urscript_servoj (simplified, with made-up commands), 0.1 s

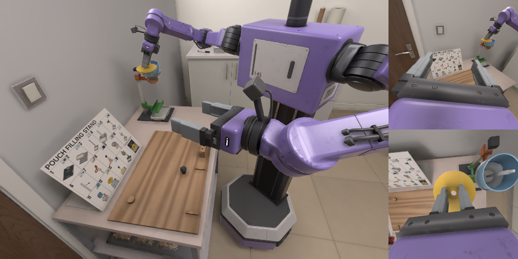R joints 117 112 85 122 28 121 6, 368 -567 404, 29 -33 -90, -69 -72 5, 27. L joints 128 54 44 107 47 -41 66, 545 80 488, 27 -96 -7, -96 -26 -14, 94. Torso joints 837. Base. Camera 733 351 710, -45 -65 -62, -79 61 -6
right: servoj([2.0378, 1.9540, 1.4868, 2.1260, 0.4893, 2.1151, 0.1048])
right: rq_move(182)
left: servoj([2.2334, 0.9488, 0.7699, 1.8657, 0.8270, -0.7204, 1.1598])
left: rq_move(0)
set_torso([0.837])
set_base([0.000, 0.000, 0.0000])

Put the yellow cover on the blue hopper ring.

right: servoj([2.0313, 2.0102, 1.5947, 2.0532, 0.4704, 2.1677, -0.0264])
right: rq_move(253)
set_base([0.000, 0.000, -0.0001])
